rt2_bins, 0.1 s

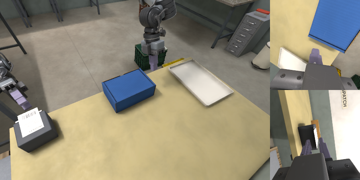R 484 -403 70, 94 32 -6, 5 2 100, 26. L 599 146 132, 34 1 -94, -93 -18 -33, 0. Base. Camera 977 -201 555, -54 36 -76, 51 86 4

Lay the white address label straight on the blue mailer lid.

0 128 128 128 128 128 128 185 129 128 128 131 128 116 254 128 128 128
